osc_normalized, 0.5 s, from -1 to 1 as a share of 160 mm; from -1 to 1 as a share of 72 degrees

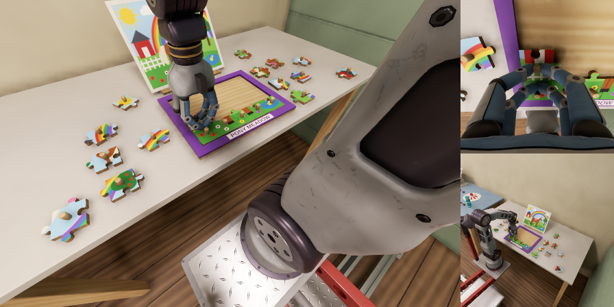R 617 13 37, -1 0 -100, -1 -100 0, 8, tips 18 -12 147, 18 12 147, -18 7 146, -18 -6 146. Base. Camera 301 146 328, 49 -36 -79, -59 -81 0

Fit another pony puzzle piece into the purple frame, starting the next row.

[0.001, -0.001, -0.011, 0.000, 0.000, 0.000, 0.73, 0.000, -0.068, 0.014, 0.000, 0.079, 0.015, 0.000, 0.062, 0.011, 0.000, -0.059, 0.009, 0.000, 0.000, 0.000]
